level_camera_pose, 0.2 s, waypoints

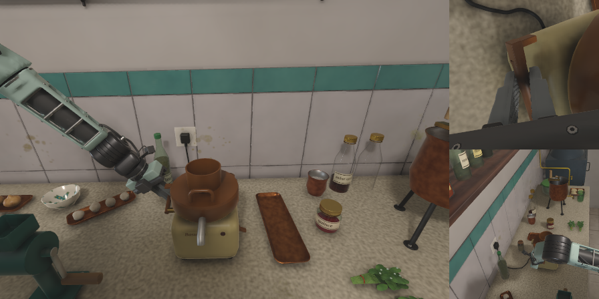R -187 404 537, 54 82 20, 84 -53 -11, 14. Camera 541, -1 42 91, 100 2 0
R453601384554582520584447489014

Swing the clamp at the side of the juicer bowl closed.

R453598383554577534584450479000
